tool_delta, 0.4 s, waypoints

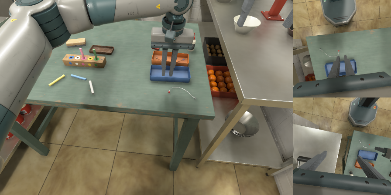R 358 232 492, 0 100 0, -100 0 6, 128. L 79 417 477, 0 100 0, -100 0 7, 17. Camera 519, 0 77 64, 100 0 0

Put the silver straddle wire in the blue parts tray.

R500500500500500500500 L509481524500500501500
